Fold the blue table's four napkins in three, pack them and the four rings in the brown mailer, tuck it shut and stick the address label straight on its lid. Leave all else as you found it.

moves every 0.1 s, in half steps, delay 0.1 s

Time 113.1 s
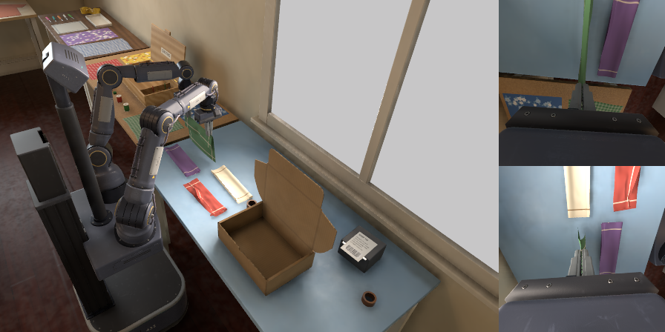C539 R462728582500600500420500440001e425668512 L434728619500600500420500441002e362664588

hold
hold
hold
R502504501 L502504501
R506510502 L506510502
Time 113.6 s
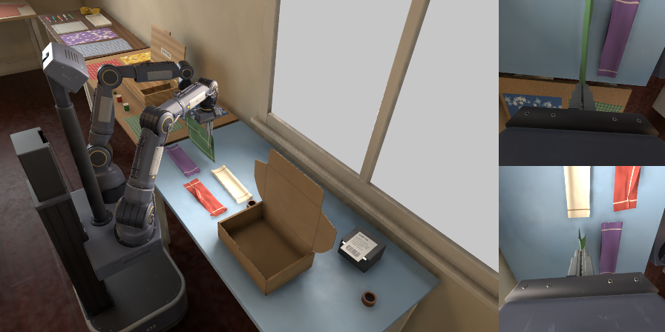C539 R462728582500600500420500440001e425668512 L434728619500600500420500441002e362664589

R510516506 L510516506
R512518507 L512518507
R515518511 L513518510
R517516511 L515516511
R521514513 L521514513
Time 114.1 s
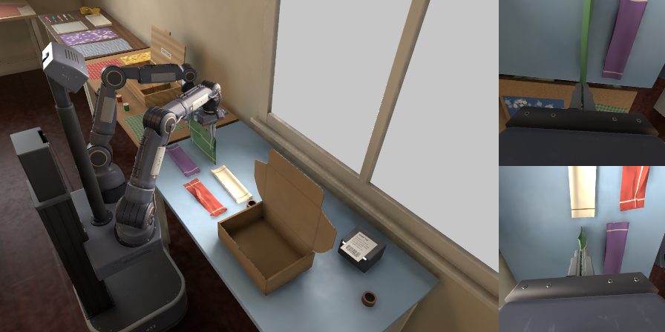C539 R465732584500600500420500440001e427670515 L437732621500600500420499441002e365666590

R524512515 L525512517
R523514516 L525512517
R523514516 L523514516
R522516514 L521516513
R521518513 L521520513
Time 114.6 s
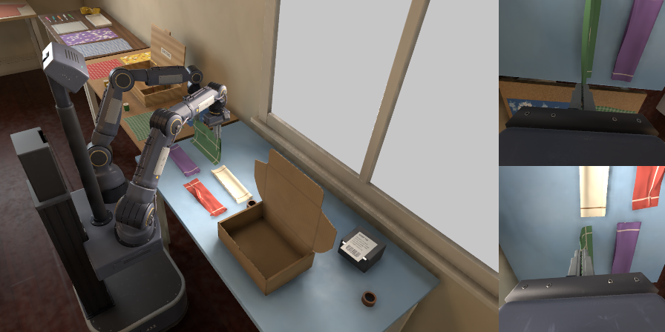C539 R471736589500600500420500440001e431675520 L443736626500600499420499441002e372669593

R517522511 L519520512
R519524512 L519522512
R519524512 L517524511
R517524511 L517524511
R515524511 L515524511
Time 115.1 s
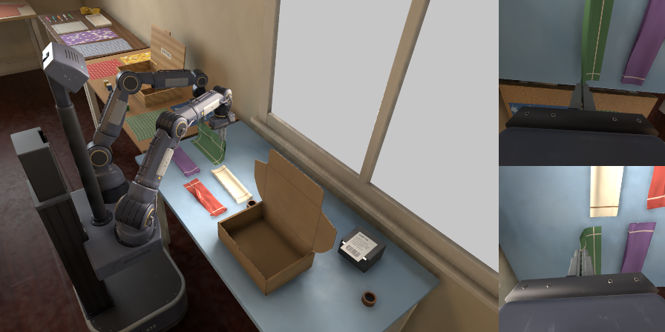C539 R476742592500600500420500440001e434681525 L448742630500600499420499441002e378673595

R513524510 L516524509
R512520507 L514522508
R511518505 L510516506
R509514504 L507512505
R506510502 L506508502
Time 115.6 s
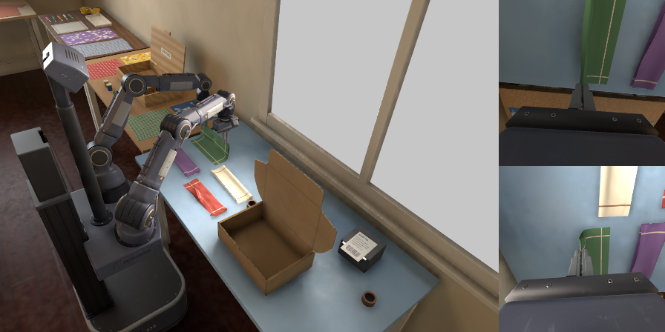C539 R480748595500600500420500440001e437685528 L452748632500600499420499441002e382677597

R502504501 L504504502
hold
hold
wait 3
R499504497502500496500 L499504497503500497500
R499510497505500493500 L499510497505500493500
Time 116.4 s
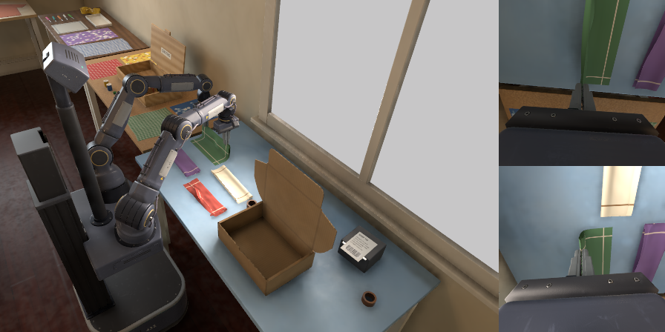C539 R480749595500600500420500440001e438687529 L453749633500600500420500441002e383678598

R499514497506500492500 L497514497508500490500
R497514497509500489500 L497514497509500489500
R494514493510500487500 L494514493510500487500
R490514492511500485500 L490512492511500485500
R487514490511500483500 L487512490511500483500
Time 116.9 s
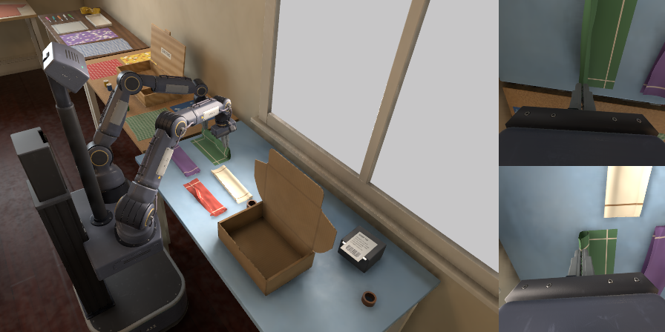C539 R480753595509599507420512441001e434681526 L452753632509599507420512441002e379674596

R485514489511500483500 L485514489511500483500
R484512487510500487500 L484514487510500487500
R483514484509500489500 L482514486509500489500
R483514484509500489500 L483514484509500489500
R480514485509500489500 L480514485509500489500
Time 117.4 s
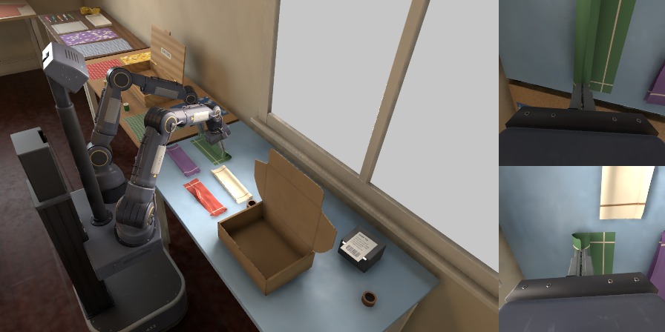C539 R476757592522596516423527443001e426673520 L448757630522596516423527443002e370669593

R482514486506500490500 L482512486506500490500
R482514486506500492500 L482512486506500492500
R482512486506500492500 L482512486506500492500
R483510484506500492500 L482512486506500492500
R483512484506500492500 L482512486505500493500
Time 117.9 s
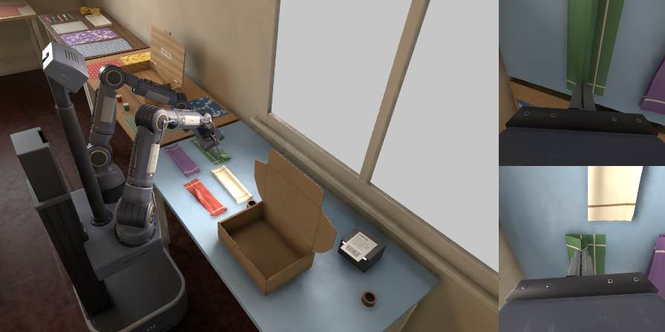C539 R471761588530593522426538445001e419669516 L443761626530593522426538445002e363665590

R482512486505500493500 L483512484505500493500
R482512486505500493500 L482512486507500494500
R482510486505500493500 L482512486507500494500
R484510487505500493500 L484508487505500493500
R484510487504500495500 L486508488503500493500
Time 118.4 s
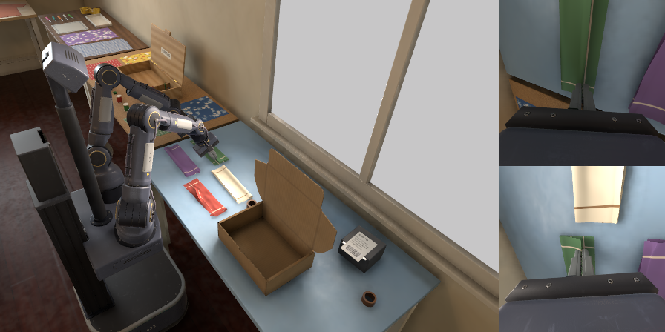C539 R467764585535590526428544446001e414667515 L439764623535590526428544447002e361663587

R489508489503500497500 L489506491
R492504492503500497500 L492504492503500497500
hold
R497500497 L497498497
hold
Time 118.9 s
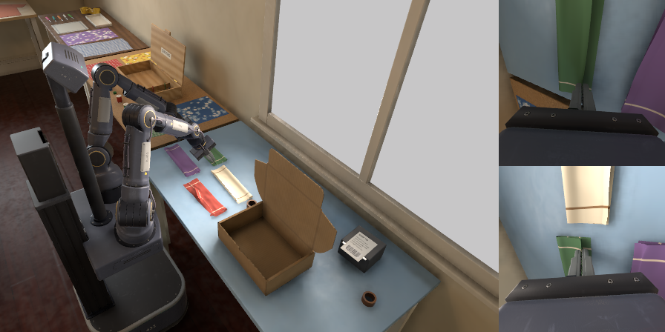C539 R465766584538588528429547447001e410666514 L437766621538588528429547448002e359662585

hold
R497494497500500500518 L497496497500500500518
R493490495 L493492495
R492488492 L492488492
R492488492 L492486492
R492486492 L492486492
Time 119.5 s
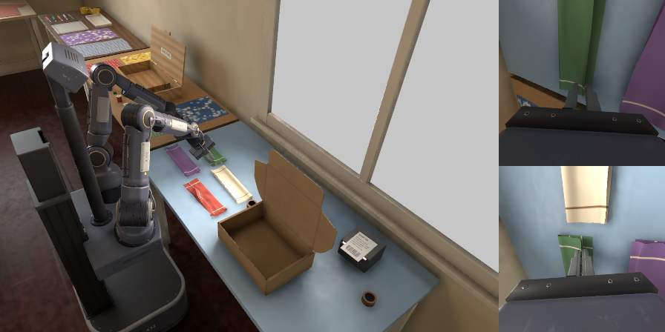C539 R464764583538588528429547447008e409665513 L436764621538588528429547448020e357662585

R492484494 L494484493499500502500
R493482495497500503500 L494484493498500504500
R494482493495500507500 L493482495496500505500
R494482493494500508500 L493482495494500508500
R494482493494500508500 L494480493494500508500
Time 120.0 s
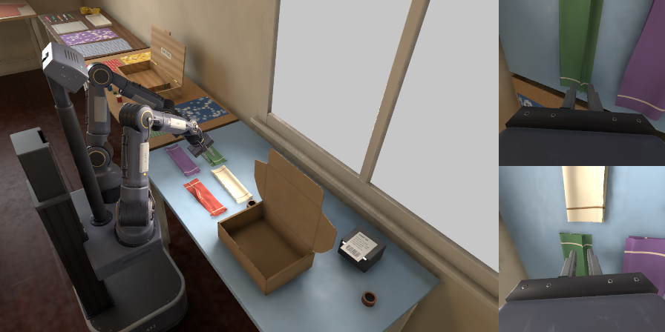C539 R463761582536590527428544446019e409664510 L434761620536589527428545447020e354661584

R493482495494500510500 L494482493494500510500
R493484495494500510500 L493484495492500510500
R495486496494500508500 L495486496494500508500
R497490497496500505500 L497490497496500505500
R497494497 L498494495
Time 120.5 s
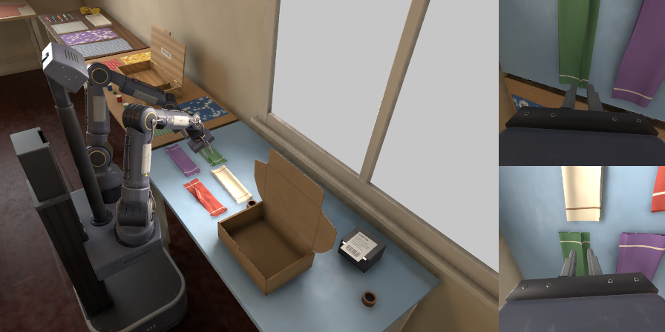C539 R461757581528593521425536444019e413663508 L433757619529593521425536444020e353661585

hold
hold
hold
R503498499497494503514 L500498500497494503514
R505496498493486506500 L501496503493486506500
R507496499491480507500 L502496505491478507500
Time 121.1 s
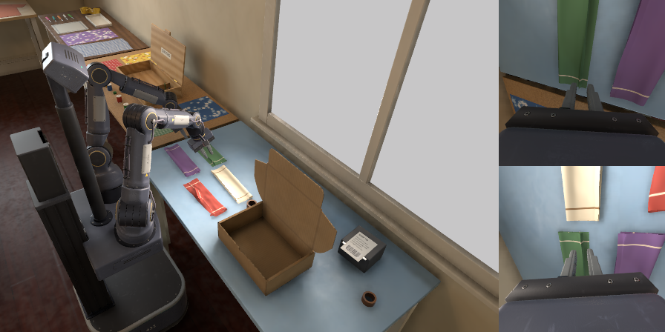C539 R461756581526595520426533441019e415664508 L433756619526595519426532442020e354662585

R505494498490476509500 L501494507490476509500
R506494496487472510500 L500494506487474510500
R510494496485470511500 L501492507486470512500
R510494496485468511500 L501492507485468511500
R510494496485466511500 L501494507485466511500e539508501
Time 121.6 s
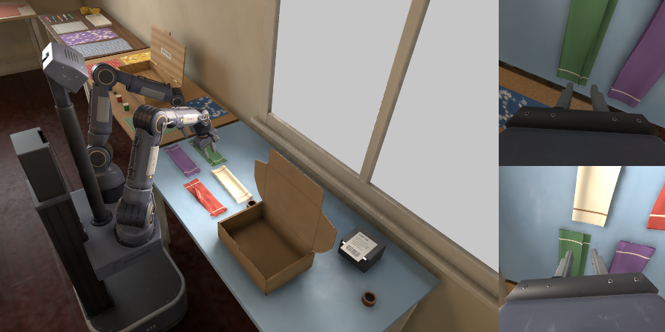C539 R463755581515598514438521425033e422665508 L433755620515598515437521425034e359663586

R510492496485466511500 L501494509485464511500
R510494498485464509500 L504492506487464510500
R510494498488464508500 L504494506488464508500
R510494498490464509500 L504494506488464508500
R509496499491466505500 L506496507491466505500
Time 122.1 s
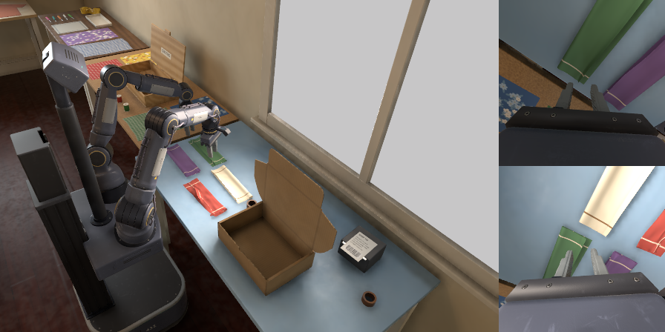C539 R466754580504600504463505407033e430669512 L434754623504600504463505407034e367665587

R508498501494466504500 L507496505494466504500
R506498502497466501500 L506498502497466501500
R507500503499466502500 L506500502499466502500
R507502505500464500500 L507502503500464500500
R506504507500464500500 L509504504500462500500
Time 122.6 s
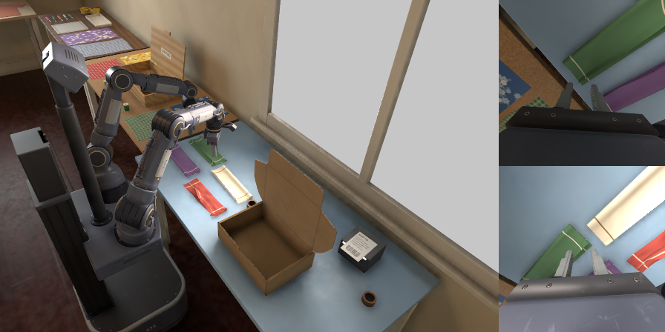C539 R468754581500600500494500400033e435672514 L436753624500600500493500400034e372667588

R506504507500460500500 L509506504500460500500
R506506507500460500500 L510506502500462500500
R506506507500462500500 L507506503500462500500
R504508506500462500500 L506506502502462501500
R504506506501464498500 L506506500503464499500
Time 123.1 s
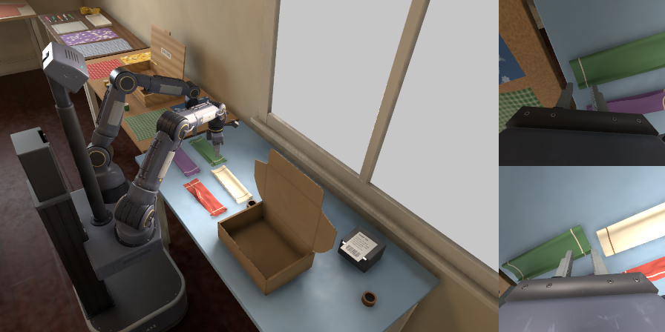C539 R470755583500600499528500404033e438675515 L438755626500600499527499404034e376668587

R502506505503468499500 L508506501501466498500
R502506505502472501500 L506506500500470500500
R503506503500474500500 L504504502500474500500
R503504503500478500500 L503502499500480500500
R502502501500486500500 L503502499500486500500
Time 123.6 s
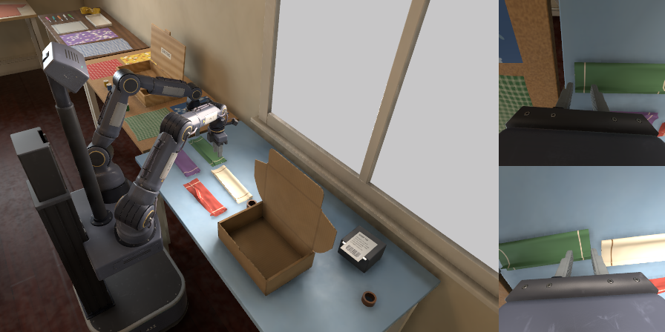C539 R471757585500600500554500416033e441677516 L440757626500600500554500416034e379669586

R500500500500492500500
hold
L498498499
hold
R499500497
R499506497 L499506497
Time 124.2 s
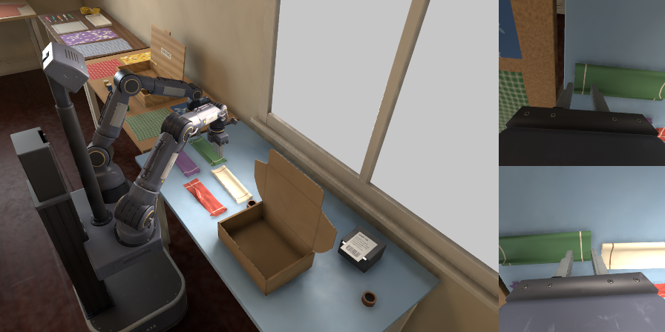C539 R471758585500600500560500420033e441677516 L441758627500600500559500419034e380669586

R501514498 L499512497
R501520498500502500500 L501520498
R499524497 L503524497
R498526499 L502526496
R498526499 L502524496
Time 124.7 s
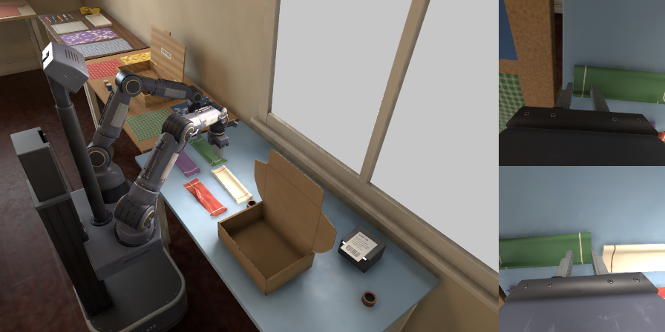C539 R471761585500600500559500419033e442678517 L441762626500600500559500419034e382670586

R498522499 L501522498
R499514497 L501516498
R499506497
hold
hold
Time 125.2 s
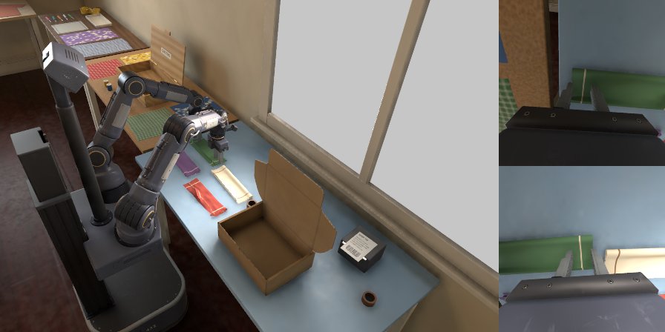C539 R471767585500600500559500419033e442679518 L442767626500600500559500419034e384672587

R498500499 L499500497
R500506500 L499506497
R500512500 L499512497
R499514497 L500514500
R499512497 L500512500
R499512497 L500512500
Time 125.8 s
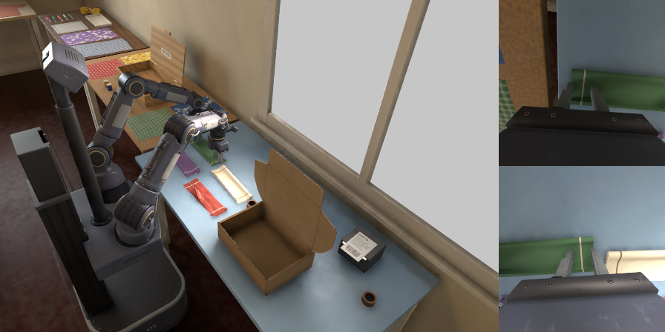C539 R471768586500600500559500419033e443680518 L442768626500600500559500419034e384672587

hold
R499510497 L498508499
R499508497
L500506500
R499506497
hold
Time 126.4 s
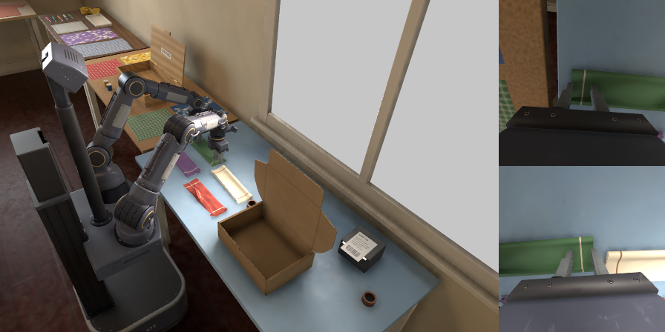C539 R471768586500600500559500419033e443680519 L442768626500600500559500419034e384673588

hold
R496506500500500500493 L502506494500500500493
R491506507 L505506489
R488506514 L510504482
R484506517 L511506479500502500493
R486506512500500500493 L510506482500502500493
R491506505 L505506489500500500493
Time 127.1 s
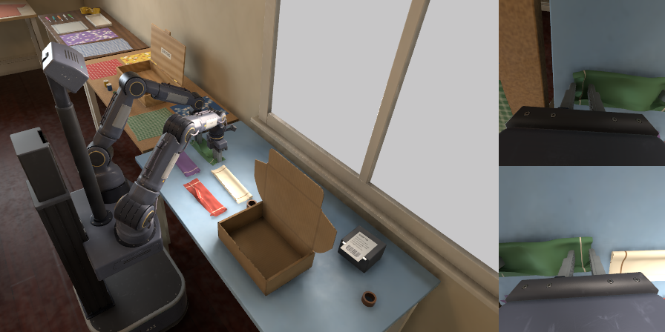C539 R470768588500600500559500419026e442681520 L443768624500600500559500419023e385672587

R496504500499500502493 L500506494500500500493
R496506498 L499506497500500500494
R499506497500500500495 L498506499500500500495
hold
R499506497498502499497 L498506499499500502497
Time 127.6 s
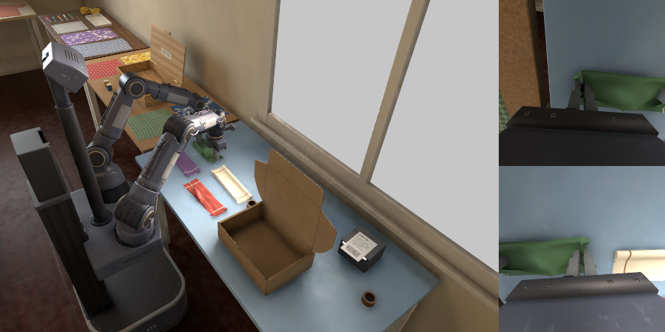C539 R469768589500600501559501419006e442681521 L444768623501600500558500419007e385672586

hold
hold
hold
R499496497500500500497 L497496497502500501497
R496484498 L497484497
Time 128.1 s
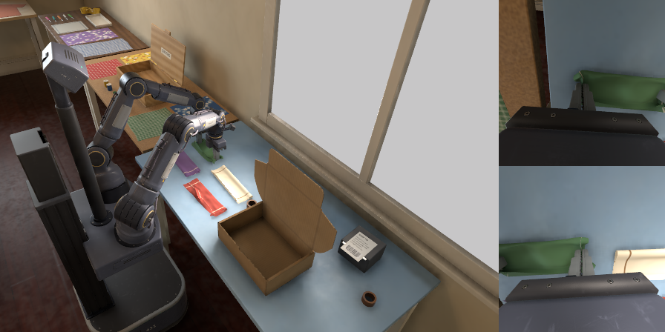C539 R469768589500600500558500419001e441681521 L444768623500600500558500419002e385672586

R494470498 L497470497
R494460498500500500504 L498460495500500500504
R494458498 L496458494
R494460498 L496460494
R490460494 L492462492
